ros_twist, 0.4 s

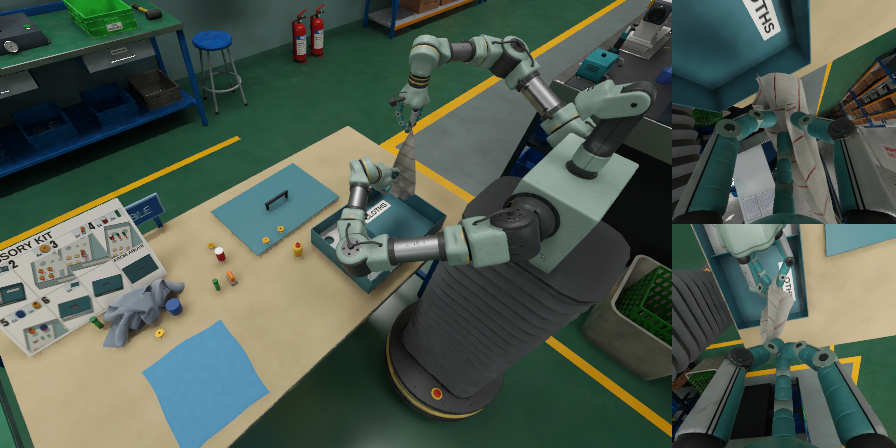R 516 -13 410, 0 0 -100, 76 -65 0, 0, tips 0 -9 148, 2 3 145, -7 3 148. L 499 51 226, 7 -77 -64, 100 9 0, 20, tips 0 17 146, 16 -9 147, -15 -9 147. Base. Camera -1 855 1062, 43 -47 -77, -69 -72 5

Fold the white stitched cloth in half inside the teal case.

right_twist: {linear: {x: 0.000, y: 0.000, z: 0.000}, angular: {x: 0.00, y: 0.00, z: 0.00}}
right_gripper: {position: 0.046}
right_thumb: {thumb_x: 0.000, thumb_y: 0.000, thumb_z: 0.000}
right_index: {index_x: 0.000, index_y: 0.000, index_z: 0.000}
right_middle: {middle_x: 0.000, middle_y: 0.000, middle_z: 0.000}
left_twist: {linear: {x: 0.005, y: -0.005, z: -0.001}, angular: {x: 0.00, y: 0.00, z: 0.00}}
left_gripper: {position: 0.003}
left_thumb: {thumb_x: 0.000, thumb_y: -0.016, thumb_z: 0.000}
left_index: {index_x: -0.014, index_y: 0.010, index_z: 0.001}
left_middle: {middle_x: 0.014, middle_y: 0.008, middle_z: 0.001}
cmd_vel: {linear: {x: 0.000, y: 0.000}, angular: {z: 0.000}}
